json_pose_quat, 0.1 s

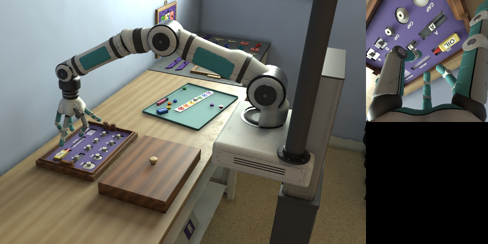R 767 58 99, 0 2 -100, 100 -7 0, 46, tips 0 -31 146, 112 -36 130, 18 25 146, -18 25 146, -112 -36 130. Base. Camera -78 1132 866, 30 -83 -48, -93 -36 4
{"arm": {"position": [0.767, 0.058, 0.099], "rotation": [0.005, -0.731, -0.682, -0.007], "gripper": 0.046, "thumb": [0.000, -0.031, 0.146], "index": [0.112, -0.036, 0.130], "middle": [0.018, 0.025, 0.146], "ring": [-0.018, 0.025, 0.146], "little": [-0.112, -0.036, 0.130]}, "base": [0.000, 0.000, 0.000]}

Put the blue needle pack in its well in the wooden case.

{"arm": {"position": [0.746, -0.002, 0.111], "rotation": [0.006, -0.754, -0.656, -0.003], "gripper": 0.047, "index": [0.114, -0.037, 0.128], "ring": [-0.018, 0.026, 0.146], "little": [-0.114, -0.037, 0.128]}}
